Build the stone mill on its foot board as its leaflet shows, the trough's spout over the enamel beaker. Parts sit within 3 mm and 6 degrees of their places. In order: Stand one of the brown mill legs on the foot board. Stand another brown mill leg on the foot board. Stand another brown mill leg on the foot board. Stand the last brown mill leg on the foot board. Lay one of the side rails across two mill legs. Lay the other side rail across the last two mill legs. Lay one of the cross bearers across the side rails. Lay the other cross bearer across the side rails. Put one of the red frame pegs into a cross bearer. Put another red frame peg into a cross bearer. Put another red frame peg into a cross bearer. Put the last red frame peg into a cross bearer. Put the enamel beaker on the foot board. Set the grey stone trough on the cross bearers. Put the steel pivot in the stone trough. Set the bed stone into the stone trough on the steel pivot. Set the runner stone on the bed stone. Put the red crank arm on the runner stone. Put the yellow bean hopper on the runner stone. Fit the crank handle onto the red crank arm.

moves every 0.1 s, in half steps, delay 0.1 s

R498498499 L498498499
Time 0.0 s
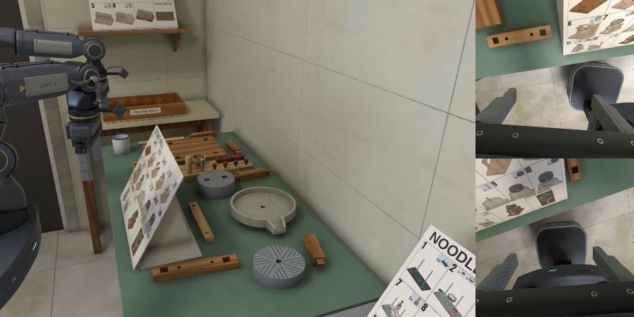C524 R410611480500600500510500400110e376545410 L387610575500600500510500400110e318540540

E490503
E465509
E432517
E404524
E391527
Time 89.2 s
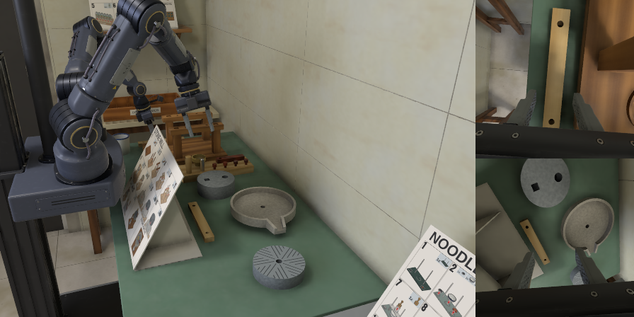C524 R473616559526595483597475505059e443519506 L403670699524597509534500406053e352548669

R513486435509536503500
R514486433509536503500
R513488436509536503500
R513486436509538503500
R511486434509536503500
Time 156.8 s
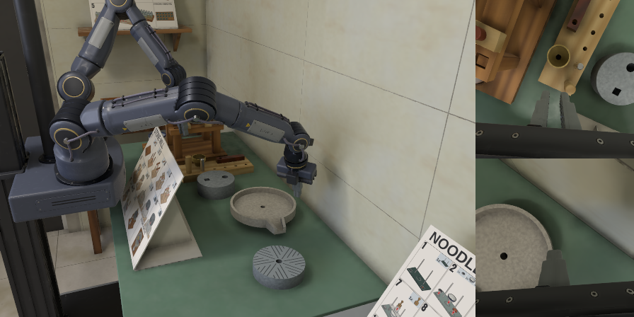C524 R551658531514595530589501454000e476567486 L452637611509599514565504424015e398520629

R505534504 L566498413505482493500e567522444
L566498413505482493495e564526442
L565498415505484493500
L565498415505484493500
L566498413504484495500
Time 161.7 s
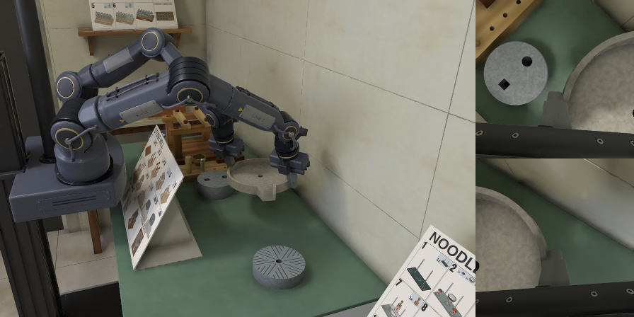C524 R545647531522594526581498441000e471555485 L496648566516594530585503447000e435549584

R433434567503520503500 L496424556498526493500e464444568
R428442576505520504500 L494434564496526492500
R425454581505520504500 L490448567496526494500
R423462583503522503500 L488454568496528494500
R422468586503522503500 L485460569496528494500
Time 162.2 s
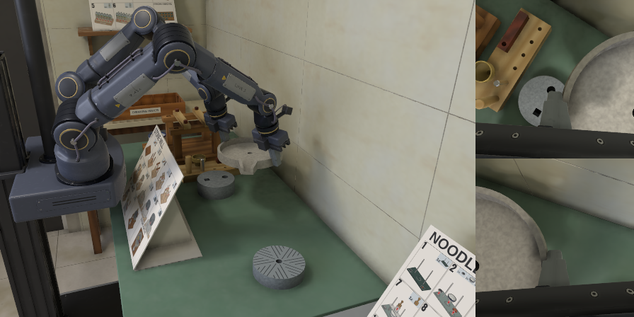C524 R532635543526594521567498426000e462537492 L492635587521594526572503430000e426534603

R422470591504522501500 L485464569496526494500
R425474590504522501500 L485470565496526494500
R422476591504522501500 L485472565496528494500
R422476591504520499500 L485472565498530495500
R423474593504520499500 L486472563498528493500
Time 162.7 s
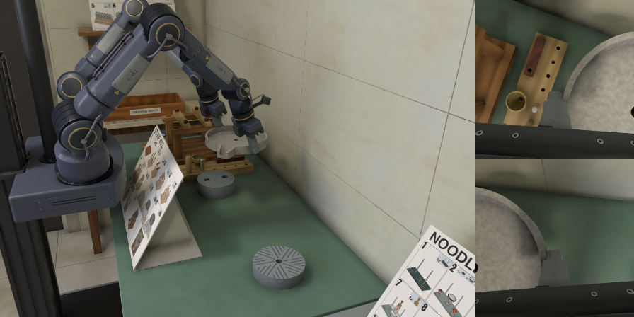C524 R515631560530594514549498413000e453527508 L485631611526595520556502417000e413527621

R423474593506522500500 L486474563496528494500e450494561
R423474593506522500500 L486474561496530494500e450500561
R425474594504520499500 L487474559498530495500e450502554
R425474594504522499500 L486472557498528495500
R424474596506522500500 L486474555498528495500
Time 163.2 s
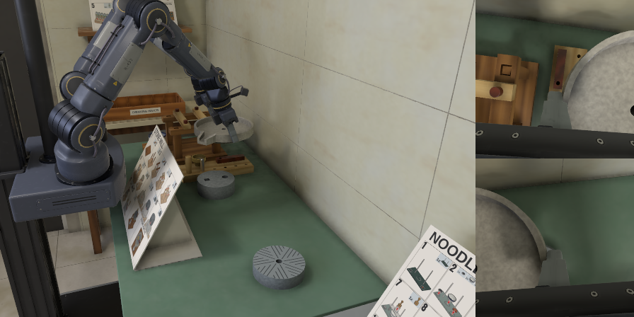C524 R498629578533594507529497404000e441522526 L479629635530595514536502407000e400526637

R424472596507520498500 L486474555498530495500
R423472600507520498500 L486474555498530495500
R426472598507522498500 L483474551498528495500
R425472600509522499500 L485474552497530497500
R425472600509522499500 L485476548497530497500
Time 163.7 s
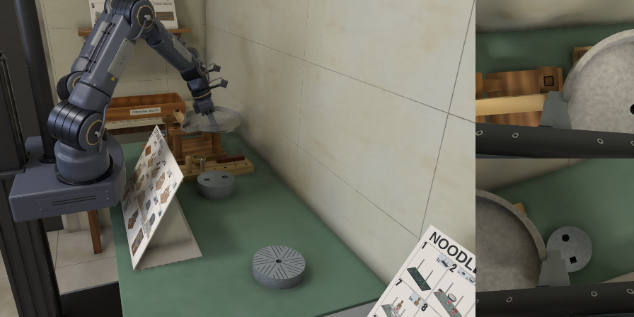C524 R481626597534594499507496400000e429523542 L473626656532594507516502401000e388528648

R427472601507520498500e463524555 L485478548497528497500
R426472603507520498500 L483476547495528496500
R427472605509522499500 L482476544494530498500e467530537
R428472604509522499500 L480478542496530499500e472532535
R430472604509522499500 L482478538494530498500
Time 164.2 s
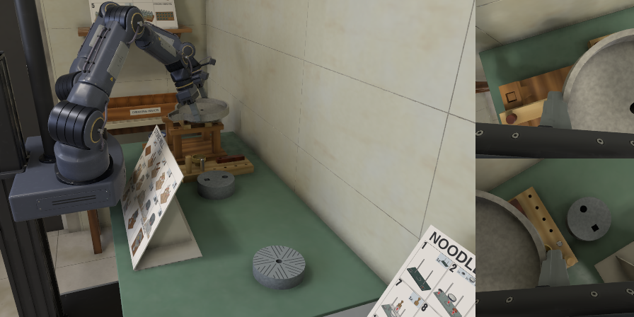C524 R463624617533594491486496401000e418530557 L468623677533594500495502400000e379534657

R430470604510522497500 L482478538494530498500
R432472603510520497500 L481480534494530500500
R441472598510518497500 L480482527494528500500
R450476590510518497500 L480488518493526502500
R462484575510514497500 L485496505493522502500
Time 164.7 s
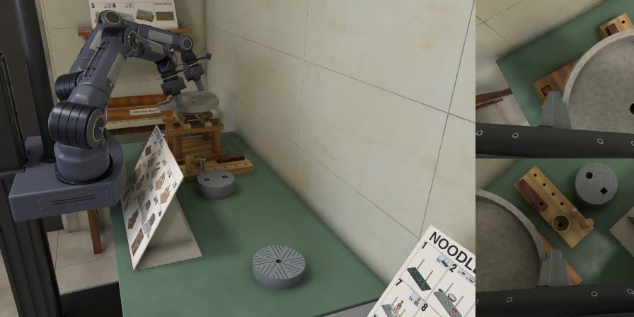C524 R446622638531594484467496406000e409545571 L463620696534594495475504403000e375542664

R478498554510508497500 L490510488493518502500
R496508535510504497500 L493522474491514501500
R504500523 L493514466
hold
R508478518
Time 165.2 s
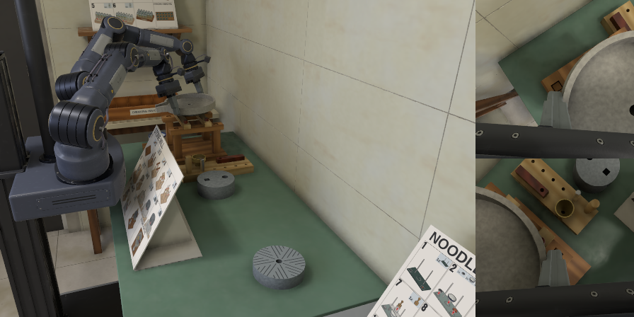C524 R441627645530594482461495408000e407558578 L462625701533594493468504405000e376548668

hold
hold
R514476514506502500500 L499498457487508506500
R518474509503502503500 L505504451484510509500
R517480511 L505506453
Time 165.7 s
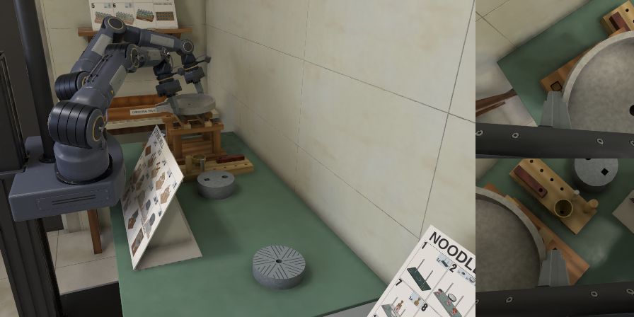C524 R441626644528594480460493409000e408559578 L463625700532594491468502405000e376548668

R512486515 L499506457
R508490518 L491504461
R508492518 L490506462
R511494517 L492506463
R513494517 L495506462
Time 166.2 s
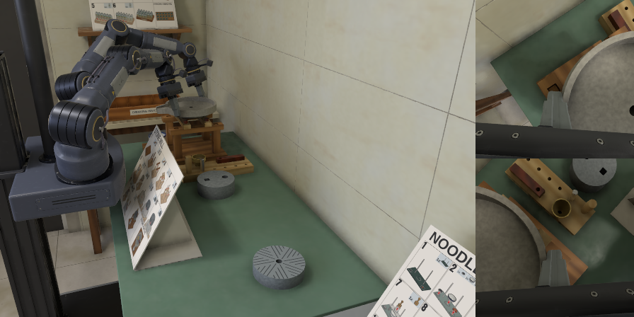C524 R441629643527594479460491409000e409560579 L463629699531595490468500405000e379551668

R510492519 L495506462
R510492519 L492506463
R510492519 L492504463
R510490519 L492502463
R510490519 L495504462
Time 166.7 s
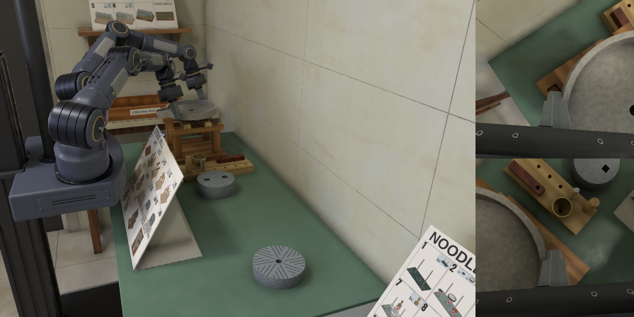C524 R442632643527594480460492409000e409561579 L463632699531595490468500405000e379552669

R510494519508500496500 L495506462
hold
hold
R506496513505500498500 L494504476495504502500
R500498506503500499500 L493500489497502501500
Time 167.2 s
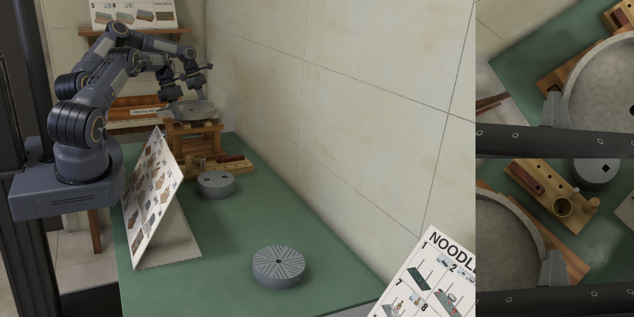C524 R442632643527594480460492409000e409562579 L463632699531595490468500405000e379553669

R497498501500500500500 L496498499500502500500
R493498495 L496496505
R494498493 L497494508500500500500
hold
hold
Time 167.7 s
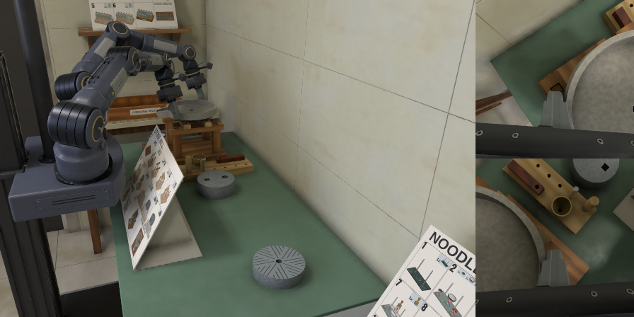C524 R441632643527594480460492409000e409561579 L463632701531595490468500405000e379553669

hold
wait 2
R500496494 L500498494
hold
L498496495
R498498495 L497496497
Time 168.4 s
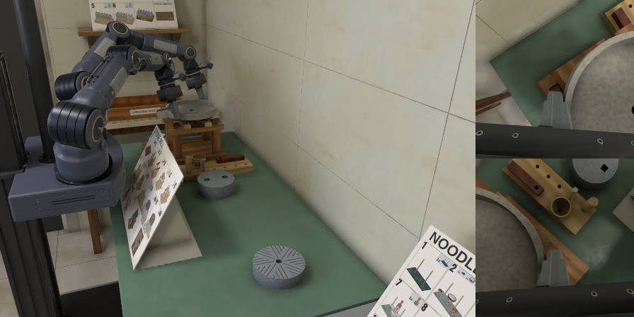C524 R441631643527594480460492409000e409560579 L463632700531595490468500405000e380553669

hold
L499496497
R499474497 L499472497e496496499
R499442496500500500510 L499440496500500500510e494484493
R508432473499496502508 L501428481502502501508
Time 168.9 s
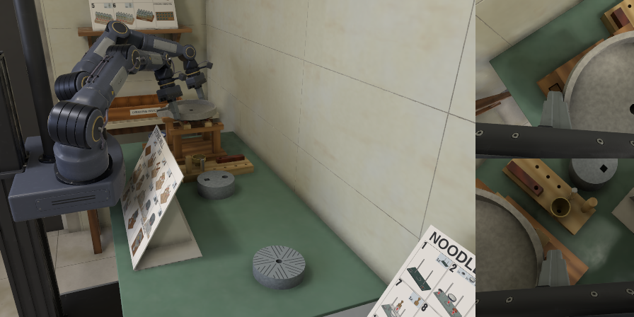C524 R441630643527594480460492409000e409560579 L463630700531595490468500405000e379552669

R517446442501490503500 L501438458503506503500
R526460418502488505513 L502456430504508508511
R526476405502486507500 L504476408504510508500
R530486400502486507515 L506492396504510508511
R530490400502486507500 L505498393505510508500
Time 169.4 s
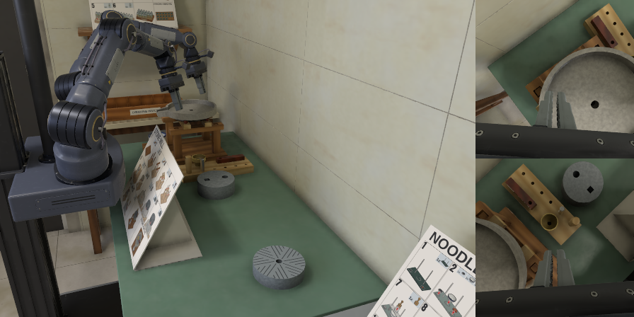C524 R446617627525595483468492406006e411536565 L464617687526596491463501407007e378541663

R531488397500486506509 L504498391505510508506
R531488397500486506500 L504498391504510508500e513478477
R531488397502486507508 L504498391504510508506
R531490398502486507500 L505498393504510508500
R531488398502486507507 L504500391504510508506
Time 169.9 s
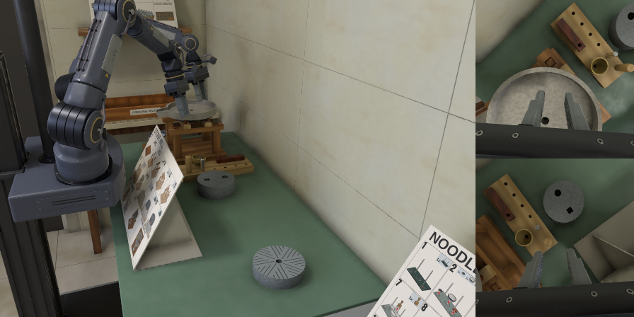C524 R455615601521597488481492402035e417519544 L465617658519598493455502411029e381533656

R531488398500486506500 L505500389504512508500
R530488400500486506507 L504506395504510508503
R530488400502484507500 L503520399504510508500
R530488400502484507507 L504542408504510508500e555516488
R529490402502486507500 L504562419504510508500e562528493
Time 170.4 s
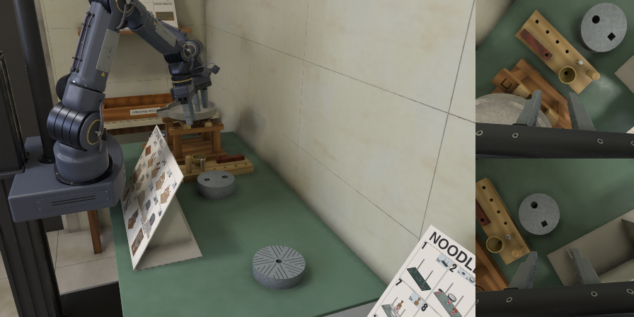C524 R463612574517598492496493400049e422511521 L467619630511599495446502416038e390530648

R531490398500486506504 L501580432504510508500e569536491
R531488398500486506500 L500592449504510508500e569544491
R530488400502486507500 L499594463504510506500e565548492
R531488398502486507500 L499596468504510506500
R529488402502486507500 L498582476502508505500
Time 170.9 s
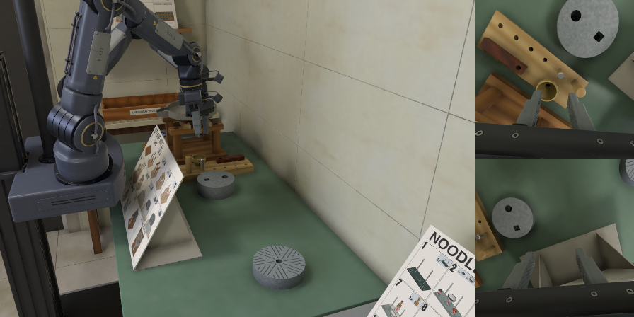C524 R472609547511599496510495401060e422508500 L467641614503600498438501421038e408540646

R529488402500486506500 L498570487503506503500
R531488398500484506500 L498550495
R530488400502484507500 L499522497500500500500
R529488404502486507500
R528490406500486506500
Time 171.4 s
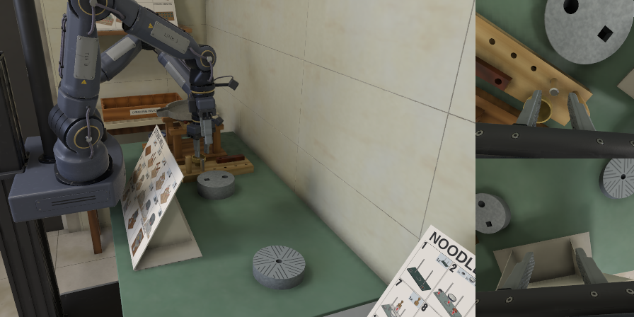C524 R480606521505600499524498403060e419508486 L467657610500600500435500424038e417548644

R524490417501488504500
R520492427501490504500
R513494452499492502500
R506496479 L497498501
L497498501
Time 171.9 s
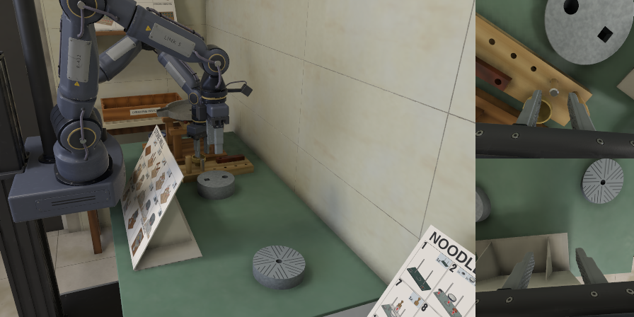C524 R486605500500600500534500406060e419509481 L467657610500600500435500424038e417548644

R497498501500500500500
hold
hold
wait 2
R497500503 L497500503
hold
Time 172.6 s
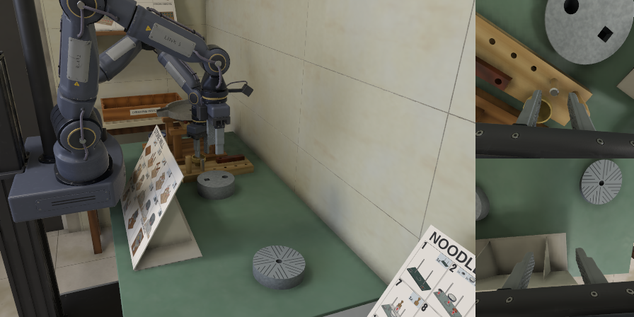C524 R487604500500600500534500406060e419509481 L467657610500600500435500424038e417548644

hold
R497498501
hold
L500502500
L498520499
L498538499
L498548499
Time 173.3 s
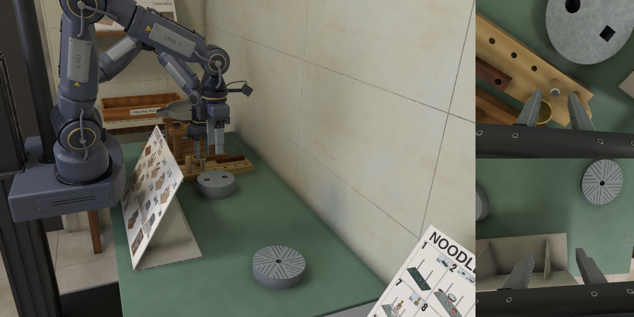C524 R486604500500600500534500406060e419509481 L467659611500600500435500424038e418549644

L497546501500500500462
L498530499e511524504
L498512499
hold
hold
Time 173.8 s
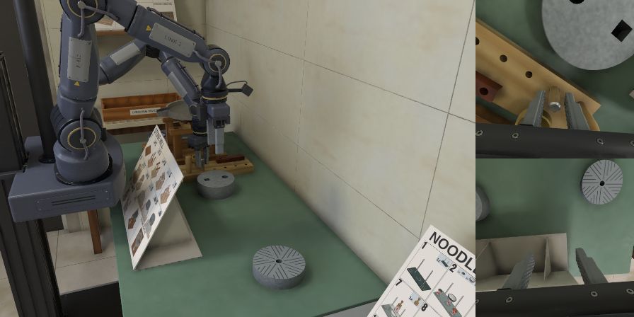C524 R486604500500600500534500406060e419509481 L467668611500600500435500424021e421555644

hold
hold
hold
L497468501
L497434501
L496410505500492500500
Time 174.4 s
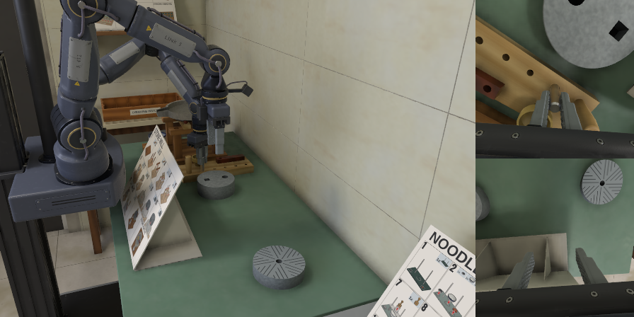C524 R487605500500600500534500406060e419509482 L467664611500600500435500424015e421554644

L496402511500484500500
L493398519500476500500
L490398526500470500500e445448505
L489402530500468500500
L490406534500468500500
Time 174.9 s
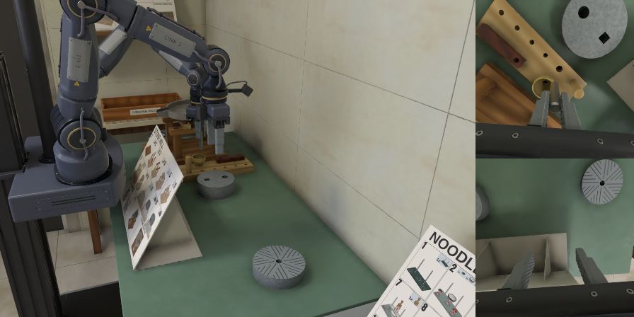C524 R486605500500600500534500406060e419509482 L466638615500600500451500413015e408538645

L491402537500468500500
L488406538500468500500
L485414552500468500500
L480428565500470500500
L477444581500468500500
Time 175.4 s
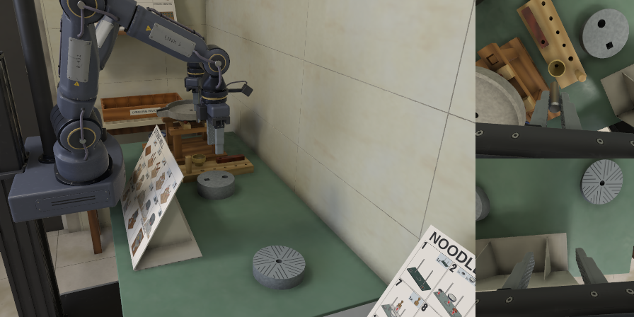C524 R486604500500600500534500406060e419509482 L463614627500600500479500402015e393527643

L475462591500468500500
L474480595499468502500e471500515
L472490599502468501500e474506518
L473496597502468501500
L473498597500468500500
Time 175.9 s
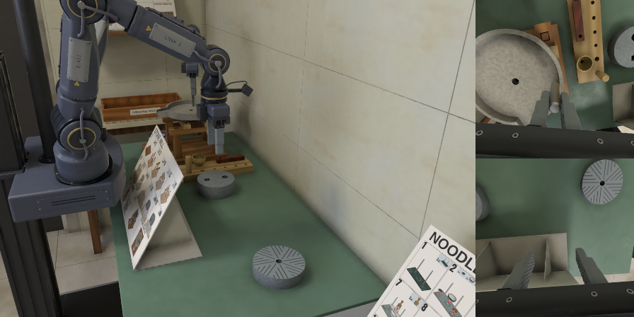C524 R486605500500600500534500406060e419509482 L457607652500600500509500400015e383524646

L475504593500470500500
L476516583500474500500
L484534550502480501500
L493546519503486499500
L497532501
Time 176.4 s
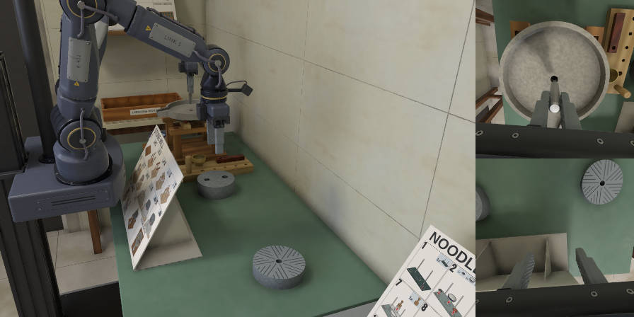C524 R486604500500600500534500406060e419509481 L452613672499600500532500405015e381527650

L499510497
L499500497500500500500
hold
hold
L499502497
L499506497498500499500
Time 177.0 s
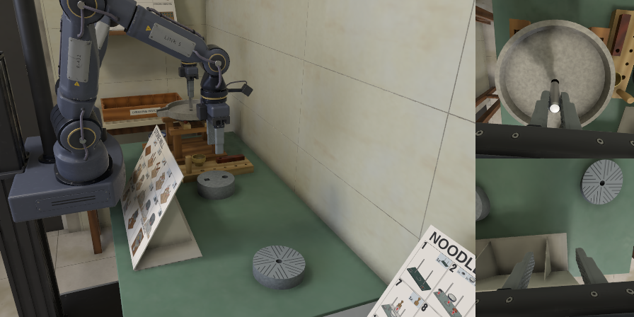C524 R486604500500600500534500406060e419509481 L452616672500600500533500406015e382528651

L498510499
L498510499
L498510499
L498508499
L498508499
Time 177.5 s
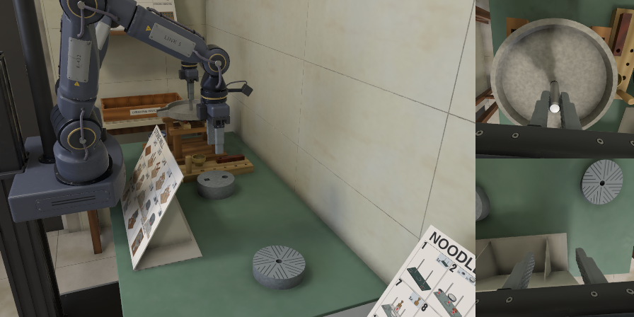C524 R486604500500600500534500406060e419509481 L452619672500600499533499406015e382529652

L498510499
L499510497
L499510497
L499508497
L498508499
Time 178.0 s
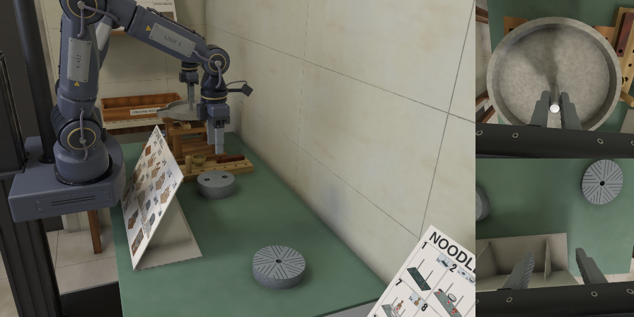C524 R486604500500600500534500406060e419509481 L452622672500600499534499406015e383530652

L498508499
L498506499
hold
hold
L498498499
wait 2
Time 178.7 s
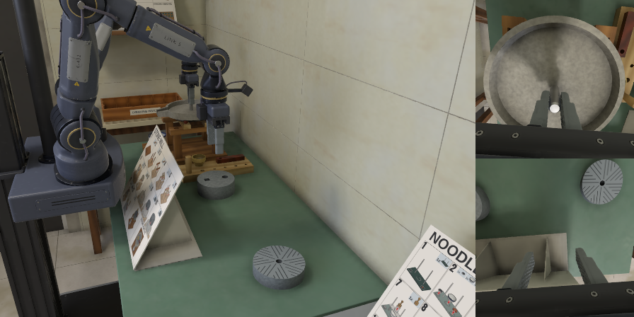C524 R486604500500600500534500406060e419509482 L452623672500600499533499406015e384531653

hold
L498498499500500500517
hold
hold
hold
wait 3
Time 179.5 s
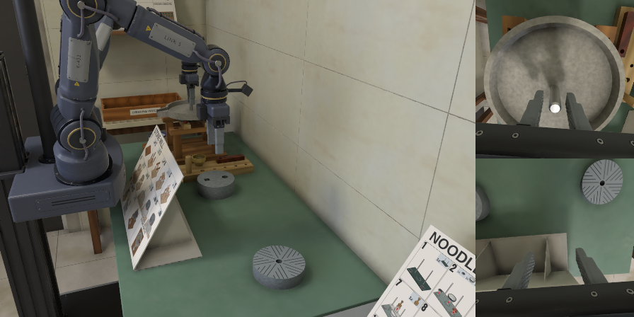C524 R486604500500600500534500406060e419509481 L452623672500600499533499406032e384531653

hold
hold
hold
hold
hold
hold
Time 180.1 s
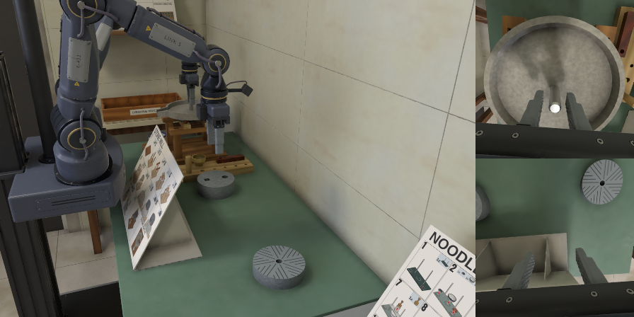C524 R486604500500600500534500406060e419509481 L452623672500600499533499406032e384531653

L499468497
L501442492500500500497
L510444466
L521472435500498500500
L531500415
